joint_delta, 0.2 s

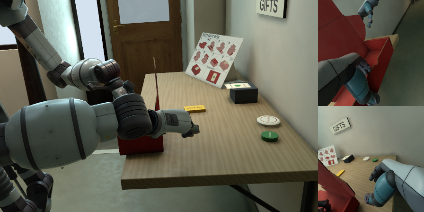R joints 33 45 -28 89 88 -47 12, 694 -226 127, -11 72 -68, 99 15 -1, 49, tips 22 26 153, 30 93 154, 6 99 154. L joints 23 28 -40 114 23 -68 12, 528 26 23, 0 0 -100, -81 58 0, 79, tips 22 -8 153, 29 -106 155, 6 -108 154. Torso joints 553. Base. Camera 699 -1012 517, -4 93 -36, 100 2 -7

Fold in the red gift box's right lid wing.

R564475467467474456469502t500497500i500501500m500496500 L516490487469509470492485t497492501i501493501m500500501 T498 B500500500
